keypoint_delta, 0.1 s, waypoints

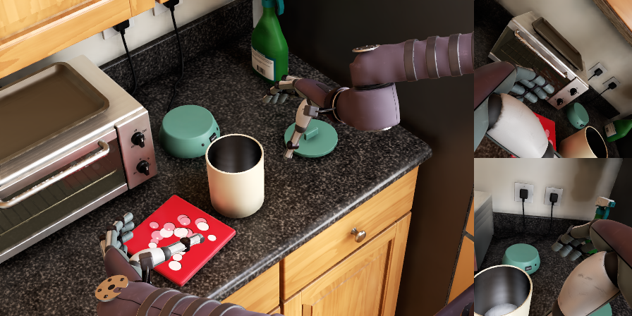R 37 1019 1127, -54 83 12, -22 -28 93, 114, tips 15 -24 137, 21 109 141, 4 109 141, -13 110 136, -28 111 118. L -163 962 824, 45 24 86, 89 -14 -43, 114, tips 15 24 137, 21 -109 141, 4 -109 141, -13 -110 136, -28 -111 118. Camera 1223, -3 70 72, 100 4 0

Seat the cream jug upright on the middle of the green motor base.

R431527494548513499503515484 L499500500501500499501500499
